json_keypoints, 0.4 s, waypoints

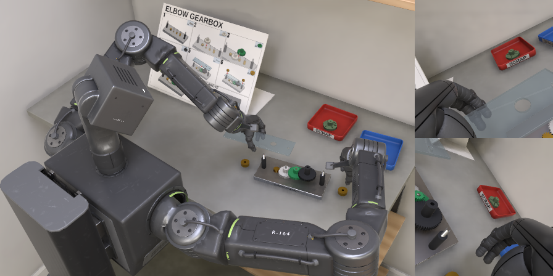R 533 -315 930, 0 0 -100, 80 60 0, 34, tips 13 16 104, 20 63 105, 5 63 105, -8 34 54, -19 34 49. L 476 -64 951, 7 -23 -97, -96 -27 -1, 35, tips 14 -12 104, 20 -64 105, 6 -56 105, -9 -36 47, -18 -35 43. Base. Camera -303 -671 1909, 51 52 -69, 66 -75 -8
{"right": {"points": [533.5, -315.8, 1050.1, 511.6, -331.7, 930.1, 555.3, -299.2, 930.1], "thumb": [12.9, 16.0, 104.4], "index": [20.1, 62.9, 105.3], "middle": [5.4, 63.2, 105.4], "ring": [-8.5, 34.3, 53.8], "little": [-18.5, 33.8, 48.6]}, "left": {"points": [467.1, -36.4, 1067.8, 449.2, -71.4, 951.1, 502.3, -56.6, 951.6], "thumb": [13.6, -12.1, 103.7], "index": [20.0, -63.8, 104.9], "middle": [5.6, -55.8, 104.8], "ring": [-8.9, -35.7, 47.3], "little": [-18.3, -35.0, 43.1]}, "base": [0.0, 0.0, 0.000]}

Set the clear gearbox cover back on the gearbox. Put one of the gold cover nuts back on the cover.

{"right": {"points": [534.7, -323.1, 1027.9, 513.4, -339.8, 907.8, 557.1, -306.8, 908.0], "thumb": [13.0, 15.8, 104.4], "index": [20.1, 63.5, 105.3], "middle": [5.6, 63.4, 105.4], "ring": [-8.5, 34.3, 55.5], "little": [-17.9, 32.7, 50.3]}, "left": {"points": [480.8, -126.5, 1048.2, 472.8, -162.8, 932.3, 511.6, -151.8, 933.2], "thumb": [14.5, -23.2, 102.6], "index": [19.6, -59.0, 104.1], "middle": [5.3, -50.6, 103.2], "ring": [-9.0, -35.8, 47.0], "little": [-18.0, -35.0, 43.2]}, "base": [0.1, 0.0, 0.000]}
